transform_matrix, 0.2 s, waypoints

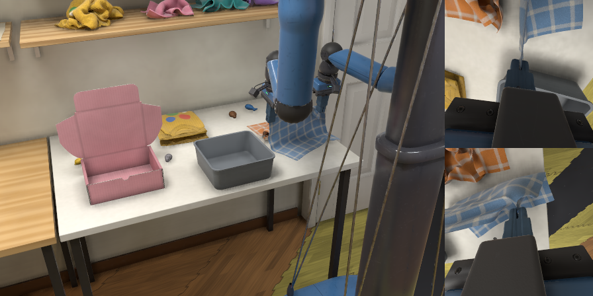R 451 -115 917, 17 0 -98, 0 -100 0, 2. L 450 93 916, 17 0 -98, -98 0 -17, 2. Base. Camera -831 763 1584, 82 -31 -48, -37 -93 -3
right matrix: 0.985 0.000 0.175 0.451 0.001 -1.000 -0.004 -0.115 0.175 0.004 -0.985 0.917; gripper: 0.002
left matrix: 0.003 -0.985 0.175 0.450 -1.000 -0.003 0.002 0.093 -0.001 -0.175 -0.985 0.916; gripper: 0.002
base: 0.000 0.000 0.000

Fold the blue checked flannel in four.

right matrix: 0.984 -0.006 0.177 0.451 -0.004 -1.000 -0.011 -0.117 0.177 0.010 -0.984 0.917; gripper: 0.001
left matrix: 0.004 -0.985 0.172 0.450 -1.000 -0.003 0.007 0.094 -0.006 -0.172 -0.985 0.917; gripper: 0.000
